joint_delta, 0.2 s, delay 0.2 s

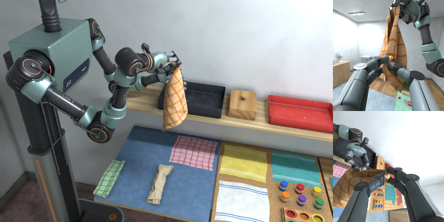R joints 46 -6 116 51 -102 12, 558 -22 1498, 46 82 -33, 58 0 81, 0, tips 0 -7 146, 12 3 148, -12 1 146. L joints 18 7 99 100 -71 24, 555 55 1348, 26 -95 18, -97 -26 0, 0, tips 0 5 143, 12 -6 146, -12 -7 146. Torso joints 939. Base. Camera 754 -1015 1975, -18 80 -56, 97 23 2

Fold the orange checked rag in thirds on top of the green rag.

R499500504498502500501t500519490i500485492m500488494 L499501497501499495519t500513503i500489501m500490501 B500500500
